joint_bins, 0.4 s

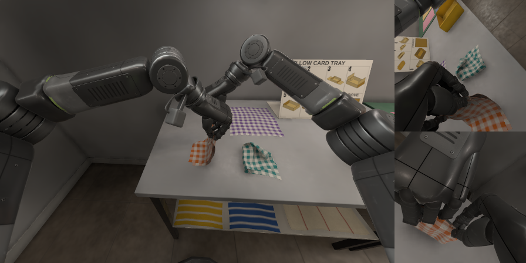R joints 103 22 -69 71 111 -84 -40, 547 -23 1007, 0 0 -100, -5 100 0, 0, tips 16 38 125, 22 54 127, 8 53 127, -12 47 122, -27 49 109. L joints 115 28 -84 103 103 -62 -13, 458 -28 1005, 20 2 -98, -5 100 1, 0, tips 13 -39 125, 22 -52 126, 3 -53 126, -13 -47 122, -27 -49 109. Torso joints 186. Base. Head 3 32. Camera 164 5 1276, 75 4 -66, 5 -100 -1

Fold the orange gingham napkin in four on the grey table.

118 141 128 141 123 134 129 0 128 128 128 128 128 128 128 128 128 128 128 128 128 128 128 118 119 125 124 120 135 124 0 128 128 128 128 128 128 128 128 128 128 128 128 128 128 128 128 128 128 128 128 128
